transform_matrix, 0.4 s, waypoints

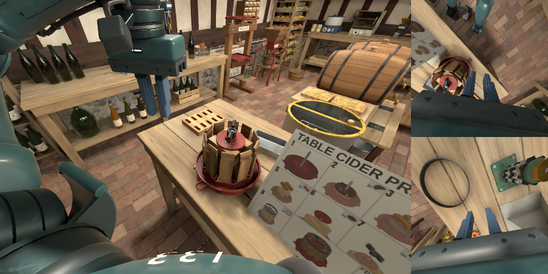R 463 -536 196, -2 0 -100, -86 51 2, 28. L 299 249 372, 0 -1 -100, -26 96 -1, 18. Base. Head 29 40. Camera 104 41 530, 67 37 -64, 48 -88 0
right matrix: -0.507 -0.862 -0.020 0.463 -0.862 0.507 0.001 -0.536 0.009 0.018 -1.000 0.196; gripper: 0.028
left matrix: -0.964 -0.264 -0.003 0.299 -0.264 0.964 -0.007 0.249 0.004 -0.006 -1.000 0.372; gripper: 0.018
base: 0.000 0.000 0.000
head: 0.498 0.701

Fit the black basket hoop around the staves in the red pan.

right matrix: -0.733 -0.680 -0.015 0.485 -0.680 0.733 0.005 -0.573 0.008 0.014 -1.000 0.109
left matrix: -0.964 -0.264 -0.004 0.299 -0.264 0.964 -0.007 0.249 0.005 -0.005 -1.000 0.372
